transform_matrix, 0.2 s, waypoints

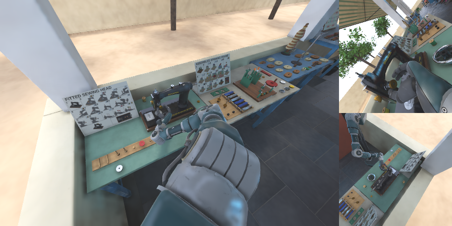R 444 -500 185, 86 -50 -2, -50 -86 -5, 33, tips 15 23 124, 24 71 125, 6 70 125, -10 40 66, -21 39 60. Base. Head -57 50. Camera 94 -70 796, 35 -53 -77, -84 -55 0
matrix: -0.011 -0.504 0.864 0.444 -0.052 -0.862 -0.504 -0.500 0.999 -0.050 -0.016 0.185; gripper: 0.033; thumb: 0.015 0.023 0.124; index: 0.024 0.071 0.125; middle: 0.006 0.070 0.125; ring: -0.010 0.040 0.066; little: -0.021 0.039 0.060
base: 0.000 0.000 0.000
head: -0.990 0.875

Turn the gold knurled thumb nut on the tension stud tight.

matrix: 0.225 -0.456 0.861 0.443 0.375 -0.775 -0.508 -0.501 0.899 0.437 -0.004 0.185; thumb: 0.016 0.023 0.124; little: -0.022 0.039 0.060
